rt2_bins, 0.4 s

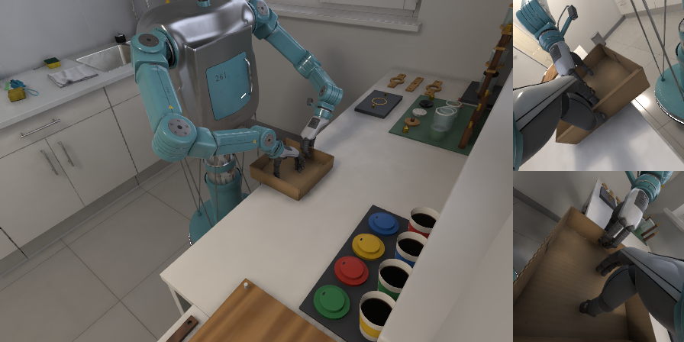R 395 -29 18, 0 0 -100, 36 93 0, 70, tips 15 4 124, 21 89 126, 4 89 125. L 399 101 30, 0 -2 -100, 2 100 -2, 0, tips 15 -40 123, 20 -55 124, 4 -56 123. Base. Camera 902 -749 743, -52 57 -63, 77 63 -7

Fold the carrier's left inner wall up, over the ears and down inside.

0 127 101 168 127 128 165 153 128 139 128 128 116 128 128 115 128 128 128 128 128 128 128 255 127 136 133 128 123 131 128 126 130 128 128 128
